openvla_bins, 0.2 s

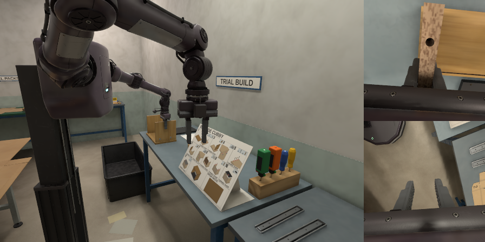R 45 56 567, 0 97 24, 99 -4 15, 36. L -138 52 1534, 1 97 24, -42 -22 88, 16. Base. Camera 556, 0 -97 -24

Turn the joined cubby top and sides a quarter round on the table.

128 128 128 128 128 128 83 128 128 128 128 128 128 102 128 128 128
